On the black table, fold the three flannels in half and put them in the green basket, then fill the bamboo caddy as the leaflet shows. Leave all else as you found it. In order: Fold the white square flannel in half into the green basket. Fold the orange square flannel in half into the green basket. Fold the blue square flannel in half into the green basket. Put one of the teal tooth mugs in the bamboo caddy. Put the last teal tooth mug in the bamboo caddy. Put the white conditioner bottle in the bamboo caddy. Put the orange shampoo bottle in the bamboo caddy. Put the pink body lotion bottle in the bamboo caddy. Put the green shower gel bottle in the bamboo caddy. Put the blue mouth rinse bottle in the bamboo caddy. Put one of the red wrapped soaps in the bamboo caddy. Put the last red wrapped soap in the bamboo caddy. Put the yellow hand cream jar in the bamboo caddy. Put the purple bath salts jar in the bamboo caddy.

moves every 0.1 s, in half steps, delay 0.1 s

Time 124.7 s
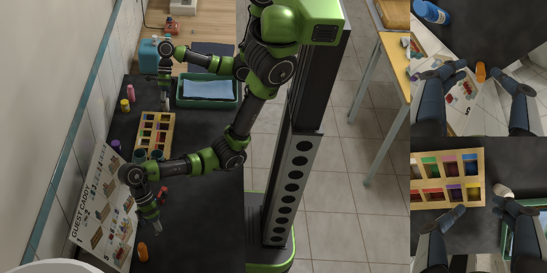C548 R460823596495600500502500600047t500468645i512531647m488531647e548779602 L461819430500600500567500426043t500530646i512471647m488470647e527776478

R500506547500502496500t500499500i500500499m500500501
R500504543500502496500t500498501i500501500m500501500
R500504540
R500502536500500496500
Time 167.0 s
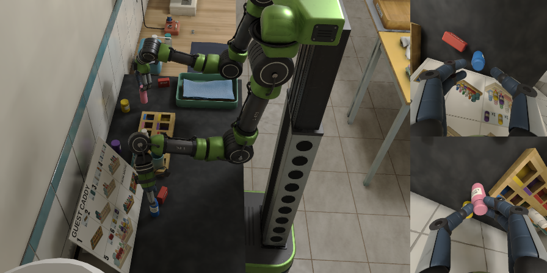C548 R434822614493599486560493421016t500484645i512517647m488518646e534777602 L458824465509600502520500402043t500531645i512471647m488471646e536778488

R524492445505544504500
R521494440501544506500
R519496436497544508500
R517498433496544506500
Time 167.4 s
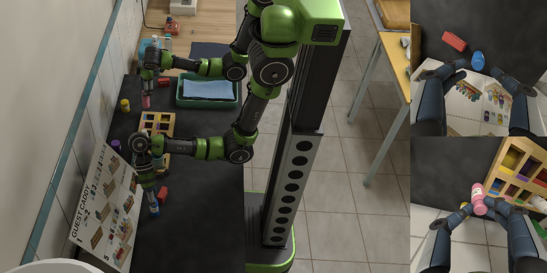C548 R438821603486599491534496406016t500484645i512517647m488518646e538778598 L458824465509600502520500402043t500531645i512471647m488471646e536778488

R516500431495544503500
R514502435496542502500
R511502438496538500500
R508502446497534499500
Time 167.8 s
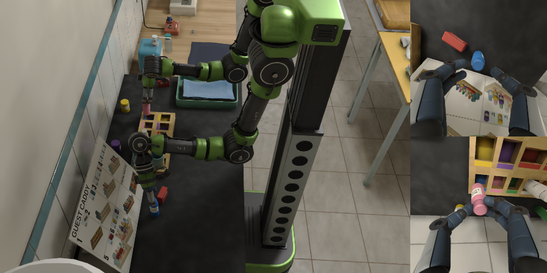C548 R441821591482598493510495401016t500484645i512517647m488518646e536777596 L458824465509600502520500402043t500531645i512471647m488471646e535778488

R507502452499530498500
R508502458500526500500
R508502462502522499500
R508500467501520497500
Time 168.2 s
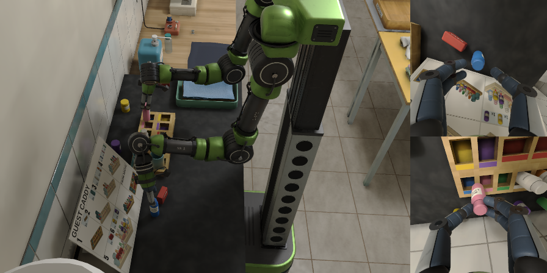C548 R442822584482598496493495400016t500484645i512517647m488518646e533776593 L458824465509600502520500402043t500531645i512471647m488471646e535778488

R507500470501516497500
R507500474501514497500
R507500478502512499500
R504498487500508500500t500508497i500490496m500492497
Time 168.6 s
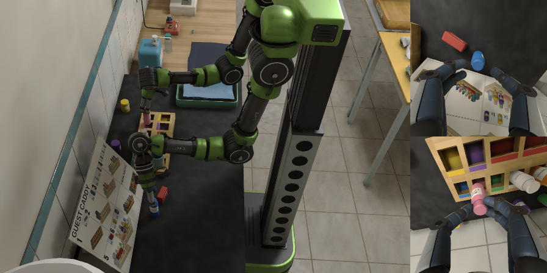C548 R442822579483598498485496401016t500484645i512517647m488518646e531776591 L458824465509600502520500402043t500531645i512471647m488471646e536778488

hold
hold
hold
R504500500
R506500499
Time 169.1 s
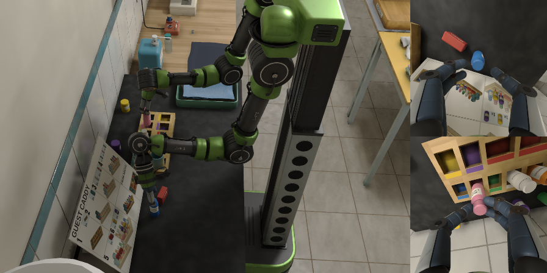C548 R442822578483598499482496402016t500484645i512516646m488517646e530775590 L458824465509600502520500402043t500531645i512471647m488471646e536778488

R509502500497500499500
R507502501
R505504502
R503506501
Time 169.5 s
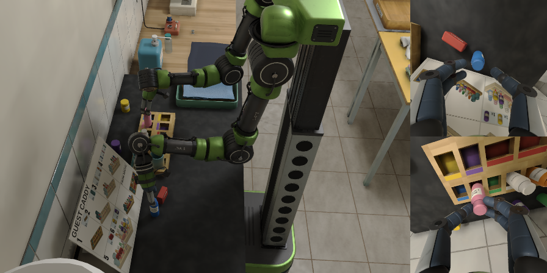C548 R443823578483599498482495402016t500484645i512516646m488517646e531776591 L458824465509600502520500402043t500531645i512471647m488471646e536778488

R503506501
R503508501
R503508501
R503510501
